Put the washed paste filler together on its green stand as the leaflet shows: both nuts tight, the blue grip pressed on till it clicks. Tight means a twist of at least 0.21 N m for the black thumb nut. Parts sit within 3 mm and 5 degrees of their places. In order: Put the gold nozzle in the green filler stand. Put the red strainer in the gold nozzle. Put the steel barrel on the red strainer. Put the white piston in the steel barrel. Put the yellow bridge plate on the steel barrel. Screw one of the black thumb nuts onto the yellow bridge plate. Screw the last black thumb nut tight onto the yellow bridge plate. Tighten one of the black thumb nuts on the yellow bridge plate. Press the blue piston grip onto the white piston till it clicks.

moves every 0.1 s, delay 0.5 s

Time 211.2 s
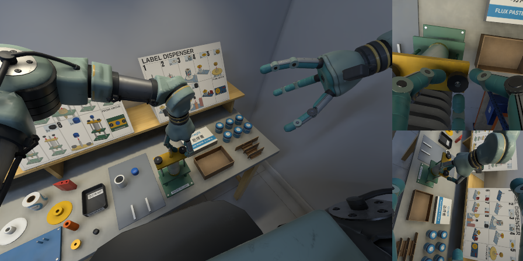C547 R550559331421560512484460590142t500418647i571541647m429541647e626507262 L487619338500600500542500591037t500527646i522486646m476487646e430535304

L489449488500523500500
L483455482499522500500
L477464477499522500500
L470482472500521500500
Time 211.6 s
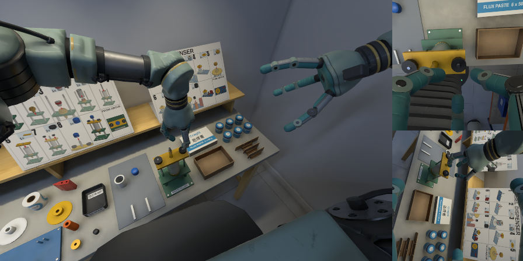C547 R550559331421560512484460590142t500418647i571541647m429541647e626507262 L486603337500600501559500581039t500528647i523486646m476487646e429525301

L465499471500521500500
L464517475500522500500
L466529482500522501500
L475539494499522501500
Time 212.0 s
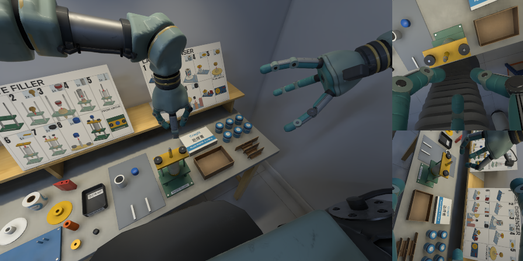C547 R550559332421560512484460590142t500418647i571541647m429541647e625507262 L482587333500600500579500562039t500528647i523486646m476486646e425513295

L484544503500522500500
L493548508500522500500
L497550507500521500500
L500549504500515500500
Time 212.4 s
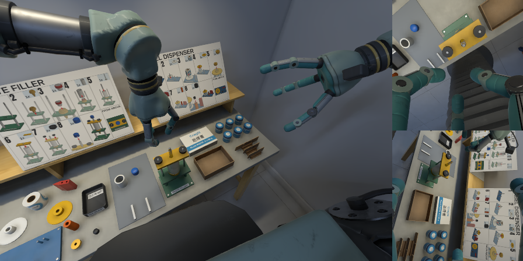C547 R550559332421560512484460590142t500418647i571541647m429541647e626507262 L471587324500600501592499539039t500528647i523486646m476486646e413510289

L500546501500509500500
L499539500
L499530499
L499517499
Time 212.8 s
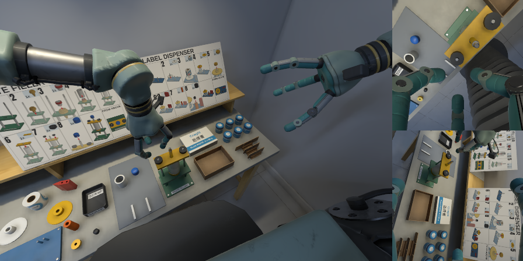C547 R550559332421560512484460590142t500418647i571541647m429541647e626507262 L466603325500600500599500514039t500528647i523486646m476486646e408519291

L500507498
hold
hold
hold
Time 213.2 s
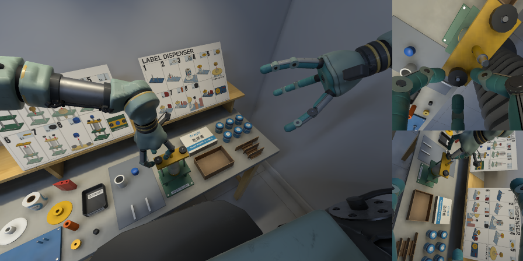C547 R550559332421560512484460590142t500418647i571541647m429541647e626507262 L466619326500600500600500503039t500528647i523486646m476486646e409530296

L499498499500503500500t500496500i497502500m502501500
L499498499500505500500t500491500i493504500m507504500
L499498499500505500500t500489500i491505500m509505500
Lt500497499i496502499m504502499
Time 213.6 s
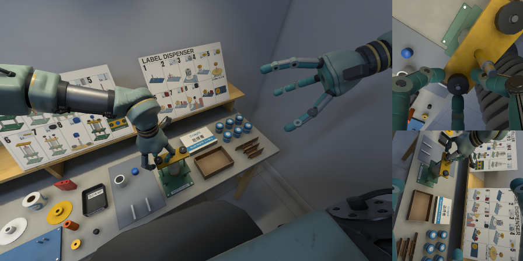C547 R550559332421560512484460590142t500418647i571541647m429541647e626507262 L466622326500600500600500503039t500528647i523486646m476486646e409533297

Lt500490495i488507493m512507494
Lt500481489i477514484m523513485
Lt500475486i471517479m529516480
L499498499501501500500i472516480
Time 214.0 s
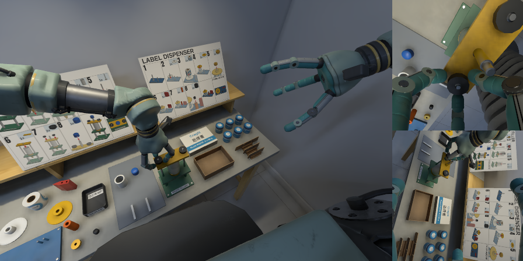C547 R550559332421560512484460590142t500418647i571541647m429541647e626507262 L466622327500600500600500499030t500522647i520489646m479488646e409533297

L499498499501505500500t500477487m527516481
L499497499501510500500
L499498499500513500500i473516481
L499498498500515500500
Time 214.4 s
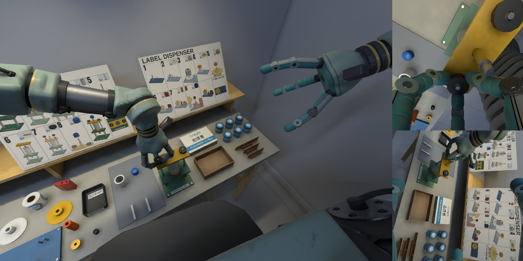C547 R550559332421560512484460590142t500418647i571541647m429541647e626507262 L466622326500600500600500498023t500520646i516491645m483490645e409533297

L499498498500515500500
L499497498500515500500i476518482m529513481
L499497498500515500500
L499498498500514500500i478520482m531511481
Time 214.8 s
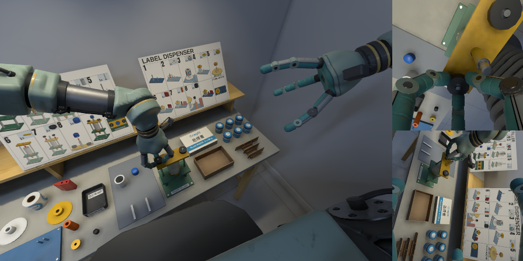C547 R550559332421560512484460590142t500418647i571541647m429541647e626507262 L466622327500600501600500491023t500520645i515490645m482491645e409532297

L499498497500512500500
L499498498500509500500
L499498498500507500500
L499498498500506500500i479521482m531510480
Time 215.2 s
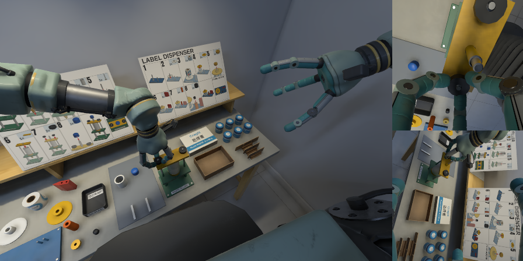C547 R550559331421560512484460590142t500418647i571541647m429541647e626507261 L466622327500600500596500473023t500520645i513489645m481493645e409532296

L499497498501506500500
L499497498501505500500i479522482m532509480
L499498498500505500500
L499498498500506500500
